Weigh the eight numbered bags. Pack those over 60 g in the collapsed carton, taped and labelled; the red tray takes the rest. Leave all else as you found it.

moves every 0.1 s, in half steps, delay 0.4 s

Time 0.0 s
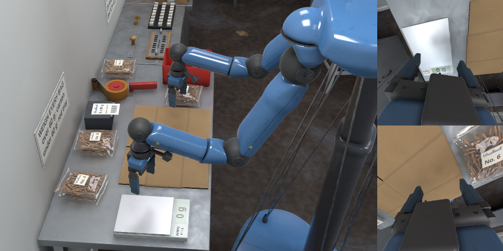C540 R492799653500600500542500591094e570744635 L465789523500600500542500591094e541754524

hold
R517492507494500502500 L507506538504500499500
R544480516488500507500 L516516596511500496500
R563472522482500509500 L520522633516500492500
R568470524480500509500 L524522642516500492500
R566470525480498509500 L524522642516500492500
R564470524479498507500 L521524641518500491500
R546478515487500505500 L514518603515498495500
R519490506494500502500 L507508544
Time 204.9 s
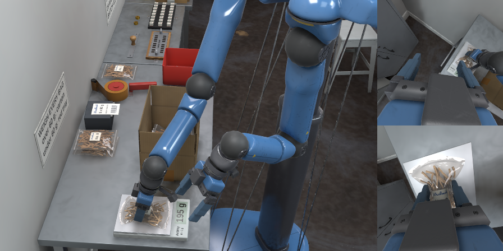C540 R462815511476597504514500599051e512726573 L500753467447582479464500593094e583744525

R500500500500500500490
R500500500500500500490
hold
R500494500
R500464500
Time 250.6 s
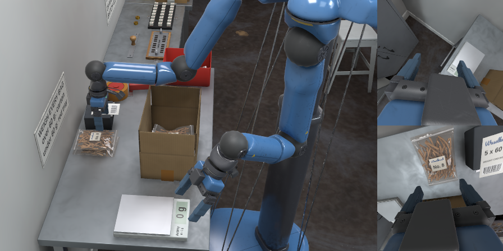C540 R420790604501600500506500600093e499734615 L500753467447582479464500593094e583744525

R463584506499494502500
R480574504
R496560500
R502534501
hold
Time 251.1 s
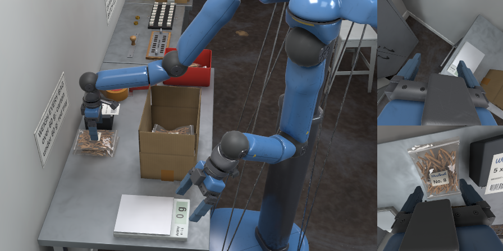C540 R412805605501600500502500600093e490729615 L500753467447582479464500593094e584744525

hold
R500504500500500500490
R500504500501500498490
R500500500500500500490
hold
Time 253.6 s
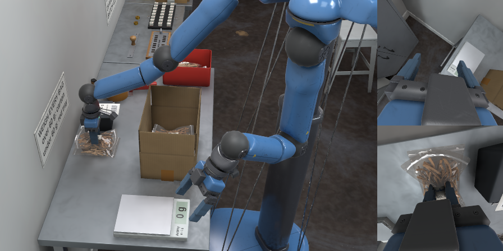C540 R410816605500600500501500600027e482723614 L500753467447582479464500593094e584744525

R513432500
R507470499
hold
R498500499
hold
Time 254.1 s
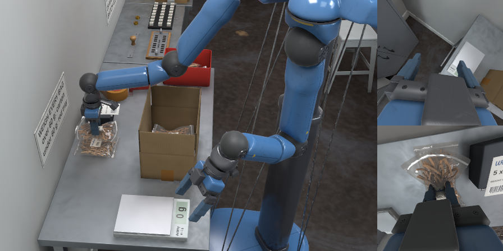C540 R412802605500600500501500600027e490729615 L500753467447582479464500593094e583744525

hold
hold
hold
hold
hold
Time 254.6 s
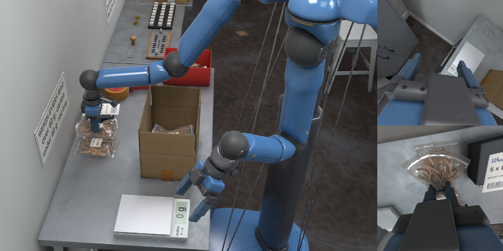C540 R413800605500600500501500600027e491730615 L500753467447582479464500593094e584744525

hold
R504478500
R511458501
R508468502
hold
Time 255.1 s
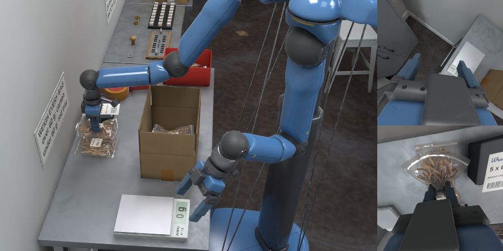C540 R413800605500600500501500600027e491730615 L500753467447582479464500593094e584744525

R500498500
hold
hold
hold
hold
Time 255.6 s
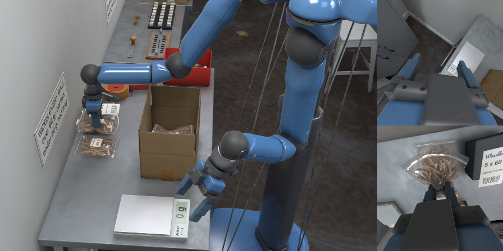C540 R414794605500600500501500600027e493732615 L500753467447582479464500593094e583744525

hold
hold
hold
hold
hold
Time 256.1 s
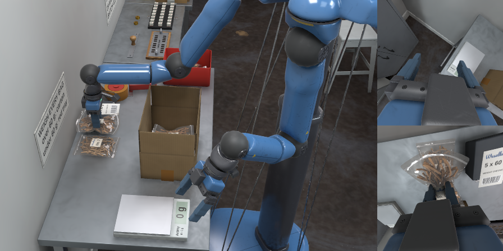C540 R414794605500600500501500600027e493731615 L500753467447582479464500593094e583744525

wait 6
R512496448499500502500
R524492396499502502500
R538490378
R546488380500502500500
R551490383
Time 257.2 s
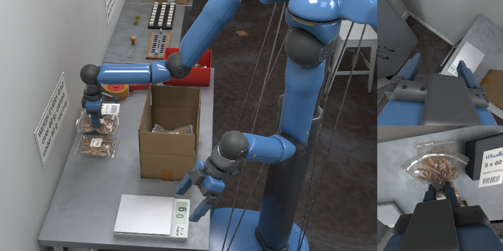C540 R414794604500600500502500600027e493731615 L500753467447582479464500593094e584744525

R554490386498502499500
R558490391
R562490392498502499500
R564492393
R566494392500502500500
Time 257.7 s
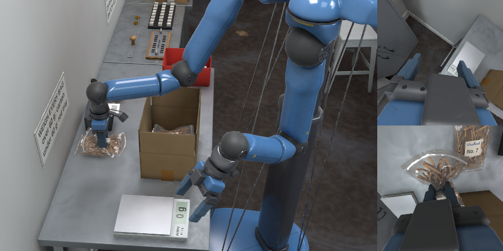C540 R426792571499600500503500600027e499733604 L500753466447582479464500593094e584744525

R568496393500502500500
R571498397498502499500
R573502398498502499500
R572510399
R567530408500504500500
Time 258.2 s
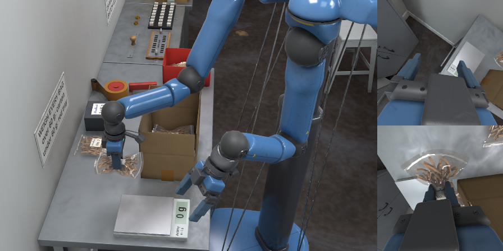C540 R443790542499600500505500600027e505733594 L500753467447582479464500593094e583744525

R559548422
R536560455
R511566487498500499500
R499568502
R498562504498500499539
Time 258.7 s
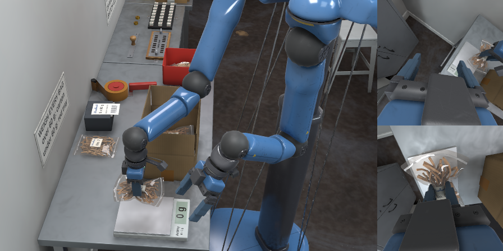C540 R463795515499600501508499600027e509729580 L500753467447582479464500593094e584744525

R499538502
hold
hold
hold
hold
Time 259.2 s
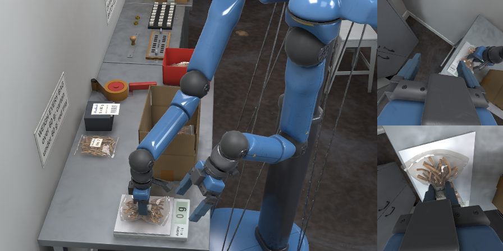C540 R466812511500600500508500600027e507723573 L500753467447582479464500593094e584744525

R499500502
hold
R500496500
R500474500
R506454501500500500528
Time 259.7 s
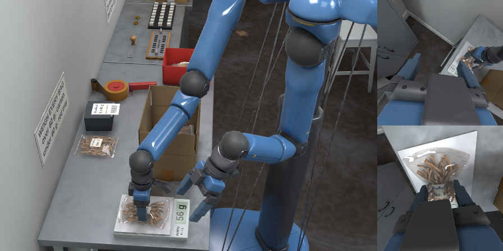C540 R466812511500600500508500600066e507723572 L500753467447582479464500593094e584744525

R539448506
R581456513
R612478517
R616496517
R576502513
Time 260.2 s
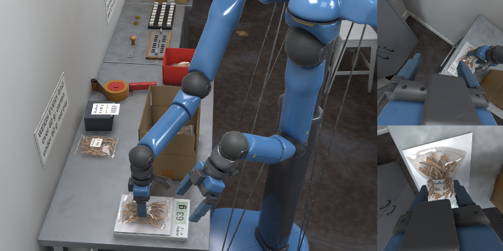C540 R467806511500600500508500600066e508725575 L500753467447582479464500593094e583744525

hold
hold
R498502499
hold
hold
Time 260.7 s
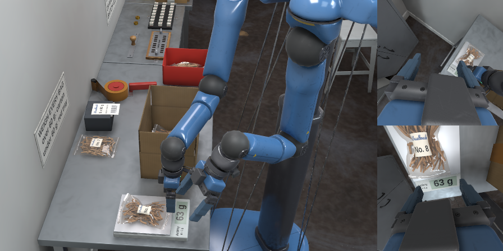C540 R490801515499600500508500600094e523736587 L500753467447582479464500593094e583744525

hold
R503498499
hold
hold
hold
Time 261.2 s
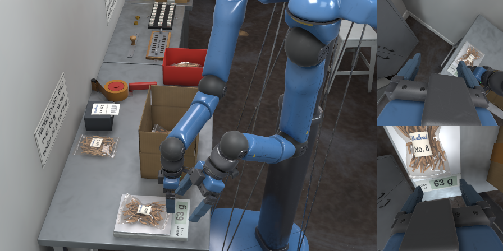C540 R490802515500600500508500600094e523736587 L500753467447582479464500593094e583744525

R456504494501502512500
R413506486503504521500
R397506483503506526500
R402510483503504526500
R418522486501504521500
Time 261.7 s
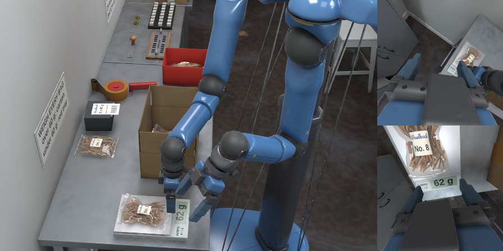C540 R489802514499600500508500600094e523736587 L500753467447582479464500593094e584744525

R440534491501502516500
R466546497
R489548499
R500532500
hold
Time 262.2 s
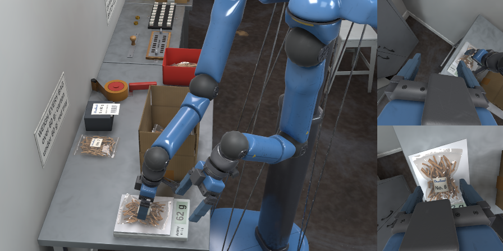C540 R464806510479598503513500599094e515729577 L500753467447582479464500593094e584744525

hold
R502500501500500500460
R502500501500500500460
R500500500500500500460
hold
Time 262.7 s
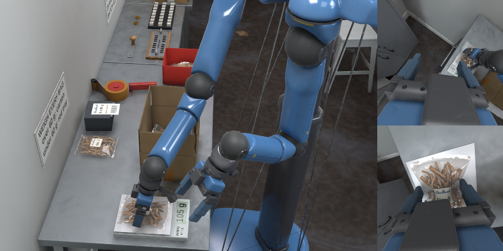C540 R461814510476597503512500599094e511724572 L500753467447582479464500593094e584744525

hold
R500498500500500500490
R500498500500500500490
R502500501500500500490
R500500500500500500490
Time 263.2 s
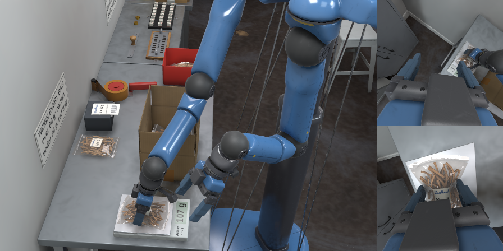C540 R462814510476597503512500599073e511724572 L500753467447582479464500593094e584744525

R500500500500500500490
R500500500500500500490
R500500500500500500490
R500500500500500500490
R500500500500500500490
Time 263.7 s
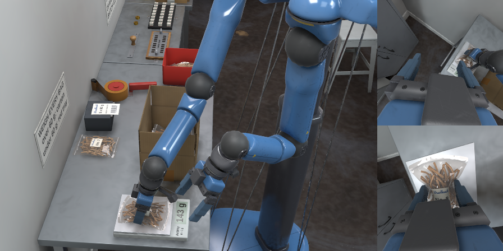C540 R462814510476597503512500599070e512724572 L500753467447582479464500593094e584744525

R500500500500500500490
R500500500500500500490
R499500502500500500490
R501500503500500500490
hold
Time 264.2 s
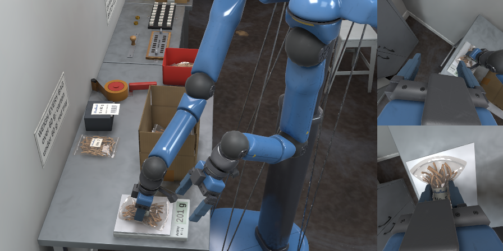C540 R462814510476597503512500599037e511724571 L500753467447582479464500593094e584744525

hold
R500496500
R500466500
R500432500
R500414500
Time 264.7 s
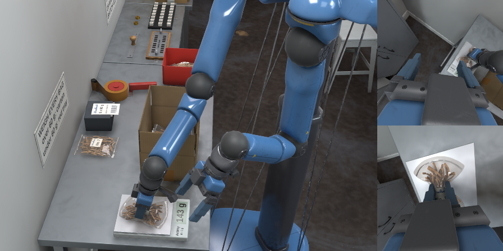C540 R462814510476597503512500599026e512725572 L500753467447582479464500593094e584744525

R500418500
R500448500
hold
hold
R498500499500500500497
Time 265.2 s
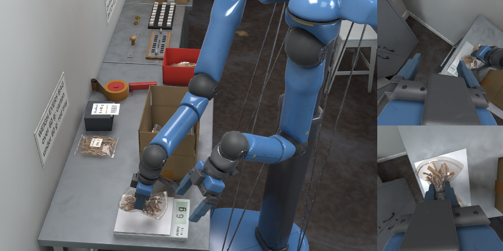C540 R462800510476597503512500599026e514729577 L500753467447582479464500593094e583744525

hold
hold
hold
hold
hold
